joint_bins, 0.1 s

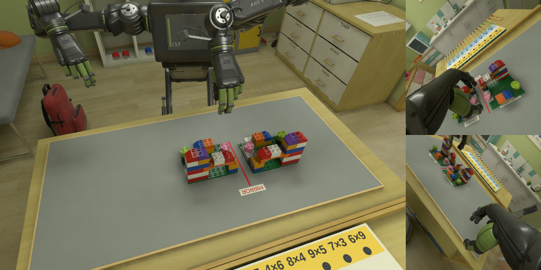R joints 60 85 -29 119 104 -82 1, 372 -329 211, -2 0 -100, 82 58 -1, 48, tips 15 15 124, 24 78 126, 6 78 125, -10 40 66, -22 39 59. L joints 129 26 -113 103 84 -74 89, 514 85 208, 2 -2 -100, -98 -22 -2, 48, tips 14 -15 125, 24 -78 125, 6 -78 125, -10 -40 66, -21 -40 59. Torso joints 309. Base. Camera 1094 -3 673, -70 5 -71, 6 100 1

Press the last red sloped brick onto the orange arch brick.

128 128 128 128 128 128 128 128 128 128 128 128 128 128 128 128 128 128 128 128 128 128 128 132 129 131 134 131 124 132 129 128 128 128 128 128 128 128 128 128 128 128 128 128 128 128 128 128 128 128
